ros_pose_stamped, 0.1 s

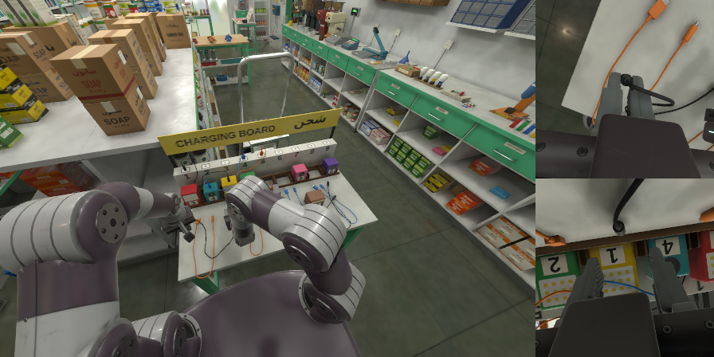R 494 8 50, 85 12 -51, -15 99 -1, 50. L 408 188 137, 20 6 -98, 28 -96 -1, 10. Base. Camera 17 -22 771, 64 -19 -74, -29 -96 0
right_pose: {position: {x: 0.4937, y: 0.0075, z: 0.0499}, orientation: {x: -0.066, y: 0.865, z: 0.034, w: 0.496}}
right_gripper: {position: 0.0504}
left_pose: {position: {x: 0.4081, y: 0.1875, z: 0.1371}, orientation: {x: -0.985, y: -0.138, z: -0.104, w: 0.018}}
left_gripper: {position: 0.0104}
base: {forward: 0.0000, left: 0.0000, turn_left: 0.000}

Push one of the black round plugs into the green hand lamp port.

right_pose: {position: {x: 0.4943, y: 0.0071, z: 0.0500}, orientation: {x: -0.066, y: 0.865, z: 0.034, w: 0.496}}
left_pose: {position: {x: 0.4086, y: 0.1861, z: 0.1371}, orientation: {x: -0.985, y: -0.138, z: -0.104, w: 0.018}}
left_gripper: {position: 0.0000}
base: {forward: 0.0001, left: -0.0001, turn_left: 0.000}
